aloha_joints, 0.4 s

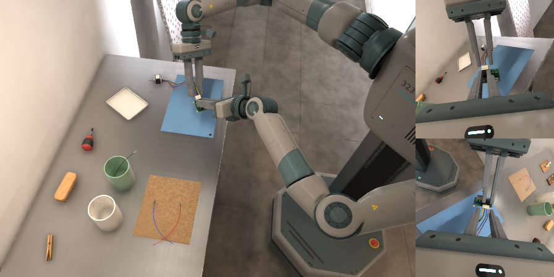R joints -43 74 49 107 -72 79 -93, 431 -541 1008, 28 49 -82, 94 3 34, 27. L joints 68 -21 -89 84 -145 47 17, 436 -492 1003, 21 -82 -54, -94 -2 -34, 13. Torso joints 751. Camera 834 91 1851, -32 -45 -83, -81 58 0
[1.183, -0.365, -1.560, 1.473, -2.533, 0.826, 0.292, 0.10, -0.744, 1.286, 0.858, 1.868, -1.251, 1.375, -1.624, 0.21, 0.751]

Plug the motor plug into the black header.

[1.183, -0.365, -1.560, 1.473, -2.534, 0.826, 0.292, 0.00, -0.741, 1.275, 0.868, 1.949, -1.278, 1.358, -1.546, 0.21, 0.751]
